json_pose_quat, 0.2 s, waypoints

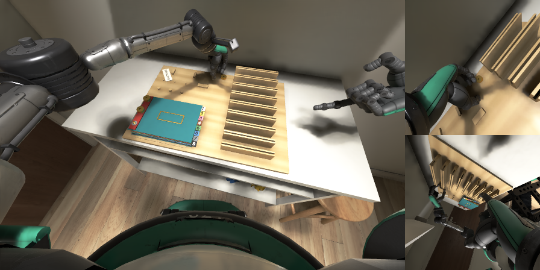R 401 -306 238, 32 91 27, -7 31 -95, 56, tips 17 21 106, 26 143 97, 6 40 64, -10 38 59, -21 38 54. L 644 -45 58, -2 0 -100, -84 55 2, 35, tips 15 -22 124, 24 -72 125, 6 -72 125, -10 -40 66, -21 -39 59. Base. Head 1 52. Camera 131 2 446, 49 1 -87, 2 -100 0
{"right": {"position": [0.401, -0.306, 0.238], "rotation": [0.794, -0.584, 0.151, -0.069], "gripper": 0.056, "thumb": [0.017, 0.021, 0.106], "index": [0.026, 0.143, 0.097], "middle": [0.006, 0.040, 0.064], "ring": [-0.010, 0.038, 0.059], "little": [-0.021, 0.038, 0.054]}, "left": {"position": [0.644, -0.045, 0.058], "rotation": [0.008, 0.476, -0.879, -0.005], "gripper": 0.035, "thumb": [0.015, -0.022, 0.124], "index": [0.024, -0.072, 0.125], "middle": [0.006, -0.072, 0.125], "ring": [-0.010, -0.040, 0.066], "little": [-0.021, -0.039, 0.059]}, "base": [0.000, 0.000, 0.000], "head": [0.024, 0.915]}

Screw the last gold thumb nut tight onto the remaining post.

{"right": {"rotation": [0.794, -0.585, 0.152, -0.069], "middle": [0.005, 0.040, 0.065], "ring": [-0.010, 0.038, 0.060], "little": [-0.020, 0.037, 0.054]}, "left": {"position": [0.665, -0.073, 0.048], "rotation": [0.000, 0.514, -0.858, -0.001]}, "head": [0.025, 0.914]}
